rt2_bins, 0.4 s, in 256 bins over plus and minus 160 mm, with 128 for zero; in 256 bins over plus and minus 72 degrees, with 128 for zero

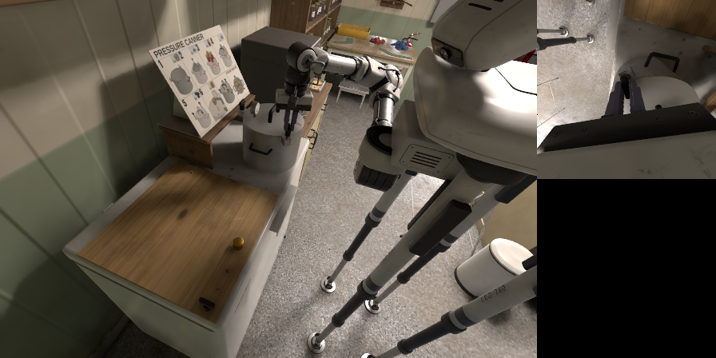R 536 -103 1086, 0 0 -100, 91 41 0, 11. Base. Camera 380 608 1528, 20 -69 -69, -93 -36 9

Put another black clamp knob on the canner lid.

0 128 128 120 128 128 117 255 128 128 128
